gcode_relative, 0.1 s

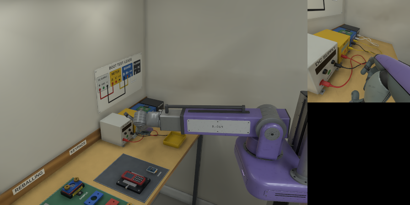R 632 -230 106, 38 -19 -90, -47 -88 -1, 22, tips 17 19 106, 17 77 105, 7 36 87, -8 32 77, -18 31 69. Base. Camera 442 953 845, 8 -91 -41, -100 -9 0

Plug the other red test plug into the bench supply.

G91 G1 X-8.3 Y3.6 Z14.1 A0.0 B0.0 C0.0 S22.6
M100 (little) -0.6 0.6 1.0
